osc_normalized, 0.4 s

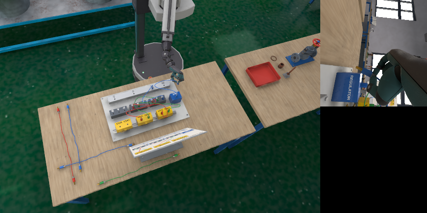R 698 -170 921, 78 -38 -50, 57 77 29, 0, tips 18 38 103, 19 56 103, 7 33 71, -8 29 64, -17 31 57. Base. Camera 1406 -709 2276, -38 23 -90, 35 93 9

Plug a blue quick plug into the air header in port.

[-0.205, -0.346, 0.004, -0.451, 0.011, 0.295, 1.00, 0.002, 0.002, 0.008, 0.006, -0.019, -0.012, 0.000, 0.000, -0.006, 0.000, 0.000, 0.000, 0.000, 0.000, 0.000, 0.000, 0.000, 0.000]
